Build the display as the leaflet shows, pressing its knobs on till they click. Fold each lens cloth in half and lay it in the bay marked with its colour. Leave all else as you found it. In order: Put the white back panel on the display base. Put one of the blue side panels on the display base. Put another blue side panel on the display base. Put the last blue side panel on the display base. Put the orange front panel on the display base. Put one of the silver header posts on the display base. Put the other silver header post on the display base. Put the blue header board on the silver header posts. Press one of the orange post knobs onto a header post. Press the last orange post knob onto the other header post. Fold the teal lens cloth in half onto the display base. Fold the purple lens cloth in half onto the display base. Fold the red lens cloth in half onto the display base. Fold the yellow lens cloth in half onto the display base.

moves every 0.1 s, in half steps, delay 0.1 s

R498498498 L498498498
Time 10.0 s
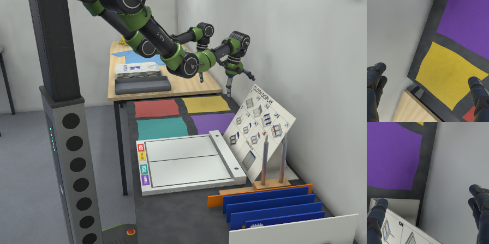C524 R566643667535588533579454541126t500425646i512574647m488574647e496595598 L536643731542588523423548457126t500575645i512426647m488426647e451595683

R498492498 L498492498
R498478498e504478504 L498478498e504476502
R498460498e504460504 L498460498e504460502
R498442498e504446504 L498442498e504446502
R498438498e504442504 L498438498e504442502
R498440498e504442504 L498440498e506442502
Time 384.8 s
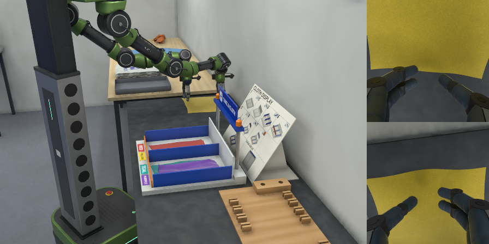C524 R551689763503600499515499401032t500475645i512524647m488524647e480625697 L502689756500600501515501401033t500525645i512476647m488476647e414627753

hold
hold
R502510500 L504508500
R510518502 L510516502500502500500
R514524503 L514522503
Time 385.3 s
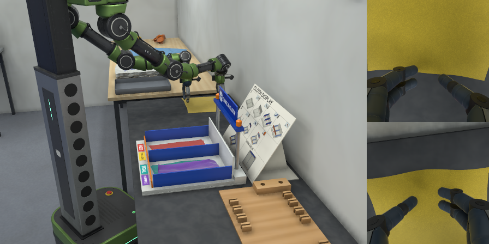C524 R551690763503600499515499401032t500475645i512524647m488524647e480628697 L502690756500600501515501401033t500525645i512476647m488476647e415628754

R514524503 L512524503
R506522502 L508522504
R502518500 L502520502
R498514498 L498514500
R496508498 L496510500
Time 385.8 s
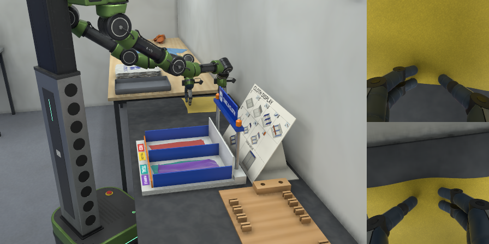C524 R554696764502600499515499401032t500475645i512524647m488524647e484622699 L505695757499600501514501401033t500525645i512476647m488476647e419623755

R496504498 L496506500
R496502500 L496504500
hold
hold
Rt500500501
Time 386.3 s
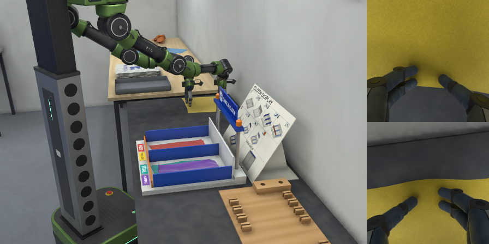C524 R554697764503600499515499401032t500475645i512524647m488524646e485622699 L505697757500600501514501401033t500525645i512476647m488476647e420622755

hold
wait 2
Rt500505500i500495500m500495500 Lt500495500i500505500m500505500
hold
Rt500505500i500495500 Li500505500m500505500
R496502496t500506500i500495500m500495500 Lt500495500i500505500m500506500
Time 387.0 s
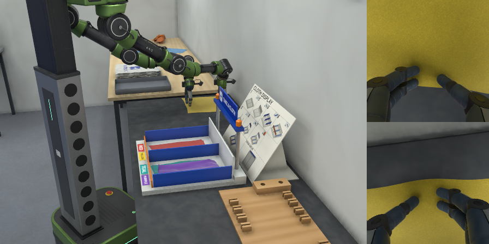C524 R554697764503600500515499401026t500478646i512521647m488521646e485621700 L505697757500600501514501401027t500522646i512479647m488478647e420622755

Rt500501500i500495500m500495500 L496500498t500495500i500505500
Ri500495500m500495500 Lt500495500i500505500m500506500
Ri500495500m500495500 Lt500495500i500505500m500507499
Ri500495500m500495500 Lt500495500i500505500m500502499
Ri500495500m500495500 Lt500495500i500505500
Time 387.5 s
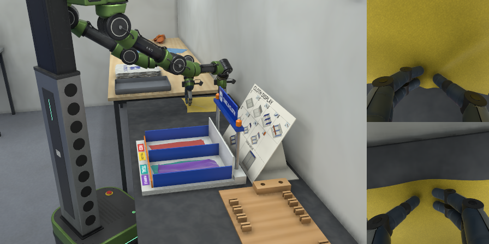C524 R554697764503600500515499401019t500478646i512514647m488514647e485621700 L505697757500600502514502401015t500516646i512486647m488482647e420622755

Ri500495500m500495500 Lt500495500i500505500
Ri500495500m500495500 Lt500494500i500505500
Ri500495500m500495500 Lt500499500i500506500
Ri500495500m500495500 Li500506499
Ri500495500m500495500 Li500506499
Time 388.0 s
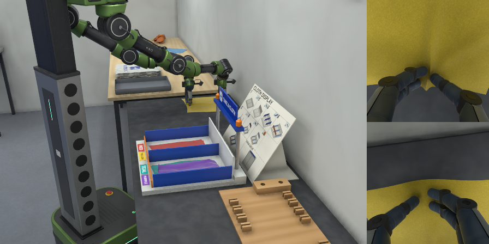C524 R554697764503600500515499401012t500478646i512507647m488507647e485621699 L505697757500600501514501401009t500512646i512492647m488482647e420622755

Ri500494500m500495500 Li500506499
Ri500497500m500497500 Li500505500
Rt500506499i500497499m500498499 Lt500497499i500501500m500501500
Rt500510497i500496497m500495497 Lt500494498i500502499m500504499
Lt500491497i500503498m500506499
